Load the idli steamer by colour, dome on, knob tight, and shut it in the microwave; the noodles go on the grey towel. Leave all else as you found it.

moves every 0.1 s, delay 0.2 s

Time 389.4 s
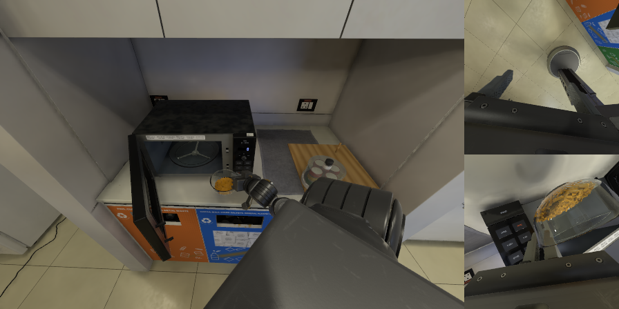C540 R512640381455542579411474463010e586638283 L390570219500600500588500547110e384496157 E452540

R560507501500510501500
R561507503500512501500
R561507506500515500500
R561507509500517500500
R559509513500519500500
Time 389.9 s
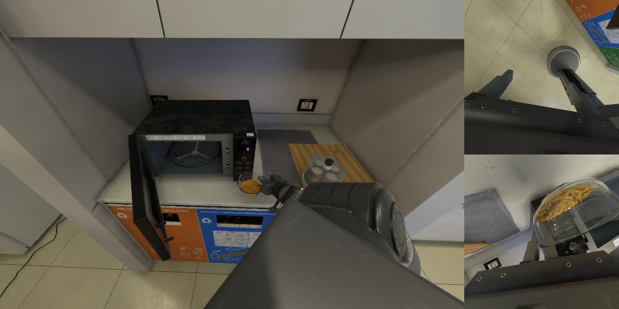C540 R540643382467542585406474476010e600627269 L390570219500600500588500547110e384496157 E452540

R555510517500519500500
R547512526500519500500
R539515535500519500500
R528518542500517501500
R520521542500515501500
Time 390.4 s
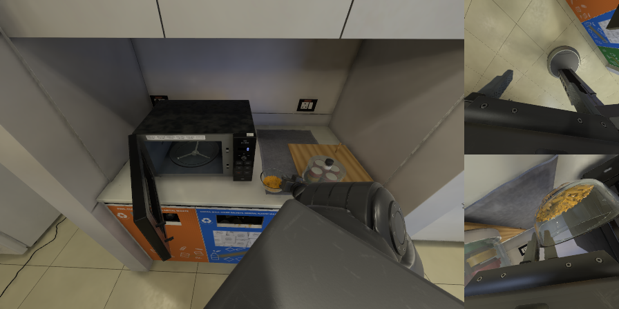C540 R567649391496542591404475507010e593632270 L390570219500600500588500547110e384496157 E452540

R512520534500510501500
R506517524500506500500
R502511513
R499507505
R499503500500500501500
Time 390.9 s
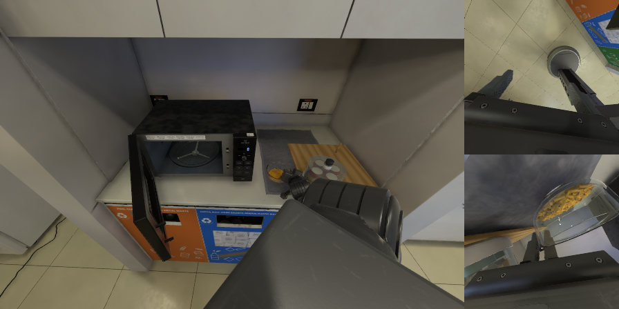C540 R576659408514542590407475526010e582640282 L390570219500600500588500547110e384496156 E452540

hold
R499500500
hold
hold
hold
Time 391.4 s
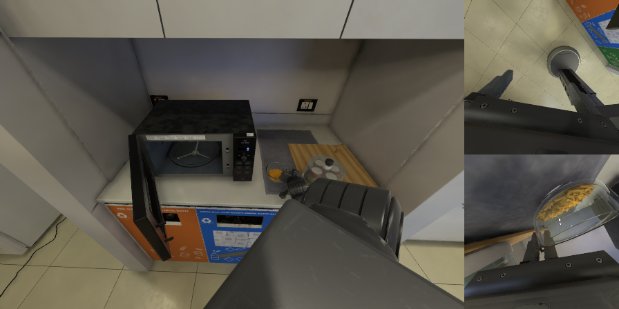C540 R576660408514542590407474526010e582640283 L390570219500600500588500547110e384496157 E452540

R499500500500500500524
hold
hold
hold
R500499499
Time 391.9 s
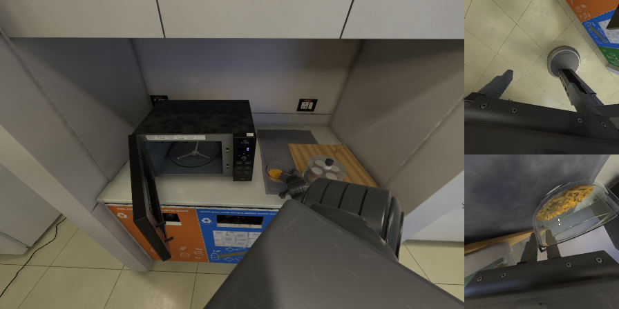C540 R576660409514542590407474526031e582640283 L390570219500600500588500547110e384496157 E452540

R500497496
R499494491
R498490483
R497485475
R496482472
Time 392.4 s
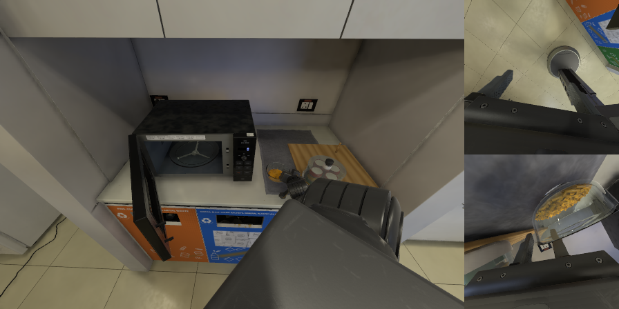C540 R575658406513542590407474526034e582640279 L390570219500600500588500547110e384496157 E452540

R496482473
R497486479
R498491487
R499497494
hold
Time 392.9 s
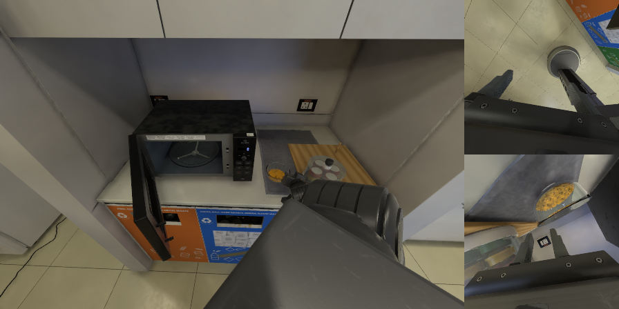C540 R574650394514542590407474526034e583638269 L390571219500600500588500547110e384496157 E452540

hold
hold
hold
R502497496501501499522
R505494489502501498500
R509488479504502496500
